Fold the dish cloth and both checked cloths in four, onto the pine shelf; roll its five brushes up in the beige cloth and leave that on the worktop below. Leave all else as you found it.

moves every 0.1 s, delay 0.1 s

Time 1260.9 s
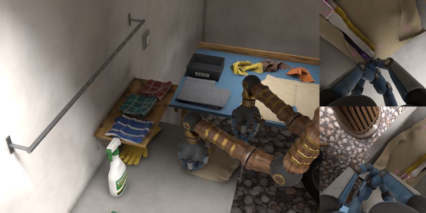C536 R597814611494598481405500533000t500490678i475500613m500509677r514500653e657747536 L536821569505600505595497468000t500503674i475500613m500486680r516500649e609750495

L500491499
L500490499
L500488500
L501487500
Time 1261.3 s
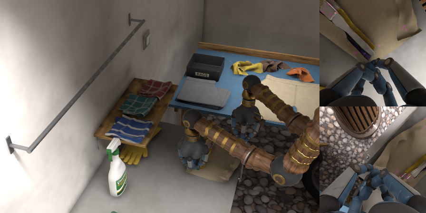C536 R597814611494598481405500533000t500490678i475500613m500509677r514500653e657747536 L536817569505600505595497468000t500504674i475500613m500486679r516500649e609750495

L501488499
L500489499
L500490499
L501492499
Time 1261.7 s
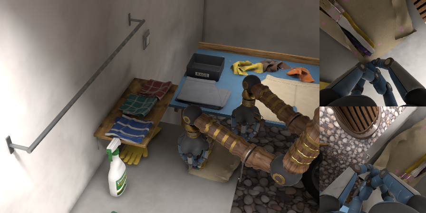C536 R597814611494598481405500533000t500490678i475500613m500509677r514500653e657747536 L535812569505600506595497468000t500504674i475500613m500487679r516500649e609750495

hold
hold
hold
hold
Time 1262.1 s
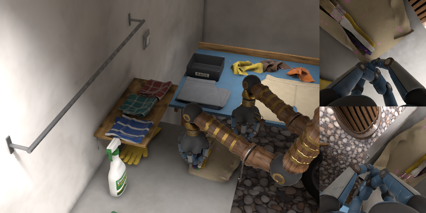C536 R597814611494598481405500533000t500490678i475500613m500509677r514500653e657747536 L535810569505600505595497468000t500505675i475500613m501487679r516500649e609750495

hold
hold
hold
hold
